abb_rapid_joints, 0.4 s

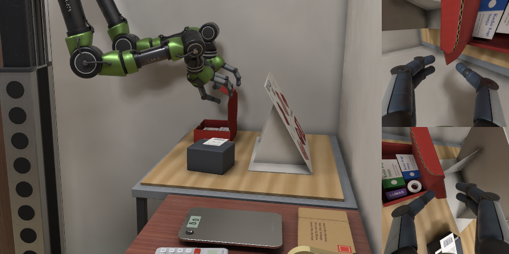R joints -4 7 99 29 -96 18, 609 -98 199, 70 28 -65, 70 -42 57, 40, tips 0 -29 145, 12 28 147, -12 28 146. L joints -11 18 88 -4 -106 -2, 657 122 200, 64 -8 -76, -74 21 -65, 40, tips 0 29 146, 12 -28 146, -12 -28 147. Torso joints 818. Base. Camera 510 -1699 468, -1 97 -23, 100 1 0
T_ROB_R: MoveAbsJ [-4.1,6.6,98.8,29.0,-96.5,17.7], vmax, fine, tool0;
T_ROB_R: g_MoveTo 39.9;
T_ROB_R: Set_thumb [0.0,-28.9,145.1];
T_ROB_R: Set_index [11.5,27.8,146.8];
T_ROB_R: Set_middle [-11.5,28.3,146.4];
T_ROB_L: MoveAbsJ [-11.1,18.2,88.2,-4.3,-105.8,-2.5], vmax, fine, tool0;
T_ROB_L: g_MoveTo 39.7;
T_ROB_L: Set_thumb [0.0,29.1,145.5];
T_ROB_L: Set_index [11.5,-27.8,146.4];
T_ROB_L: Set_middle [-11.5,-27.5,146.5];
Set_torso [818.2];
Set_base [0.0,0.0,0.0];

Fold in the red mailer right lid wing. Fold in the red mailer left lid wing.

T_ROB_R: MoveAbsJ [-3.7,8.2,96.3,29.5,-97.5,17.7], vmax, fine, tool0;
T_ROB_R: g_MoveTo 31.7;
T_ROB_R: Set_thumb [0.0,-24.9,145.1];
T_ROB_R: Set_index [11.5,22.8,146.8];
T_ROB_R: Set_middle [-11.5,23.3,146.4];
T_ROB_L: MoveAbsJ [-10.0,19.2,86.6,-2.0,-106.3,-2.9], vmax, fine, tool0;
T_ROB_L: g_MoveTo 30.7;
T_ROB_L: Set_thumb [0.0,24.1,145.5];
T_ROB_L: Set_index [11.5,-22.8,146.4];
T_ROB_L: Set_middle [-11.5,-22.5,146.5];
Set_base [0.0,0.1,0.0];
